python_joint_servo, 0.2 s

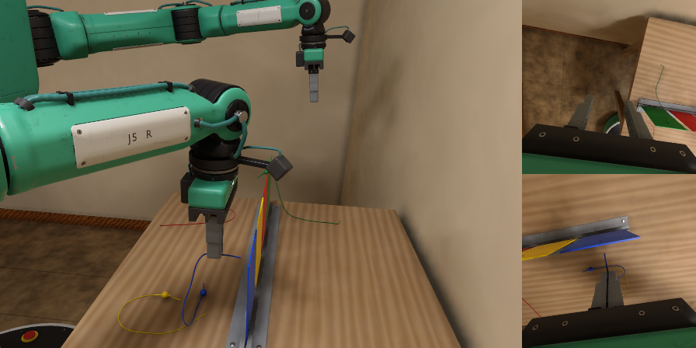R joints 85 33 -88 91 86 -90 -126, 632 -145 139, -1 0 -100, 7 -100 0, 1. L joints 98 46 -90 64 90 -92 -158, 741 428 266, 10 1 -100, 7 -100 0, 50. Torso joints 624. Camera 769 -623 465, -14 91 -38, 99 17 4
right.servo_j([1.481, 0.569, -1.528, 1.588, 1.493, -1.570, -2.192])
right.gripper.move(0.001)
left.servo_j([1.713, 0.797, -1.568, 1.114, 1.574, -1.613, -2.757])
left.gripper.move(0.050)
torso.move(0.624)

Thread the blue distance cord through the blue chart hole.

right.gripper.move(0.003)
